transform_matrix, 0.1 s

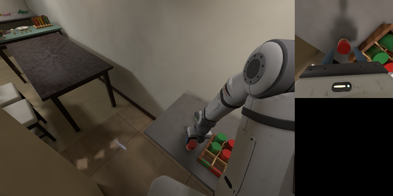R 411 86 88, 0 0 -100, 46 -89 0, 64. Base. Camera -3 184 773, 64 30 -71, 42 -91 0
matrix: 0.890 0.456 0.002 0.411 0.456 -0.890 0.003 0.086 0.004 -0.002 -1.000 0.088; gripper: 0.064
base: 0.000 0.000 0.000

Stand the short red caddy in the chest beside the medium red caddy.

matrix: 0.890 0.456 0.002 0.411 0.456 -0.890 0.004 0.086 0.004 -0.002 -1.000 0.085
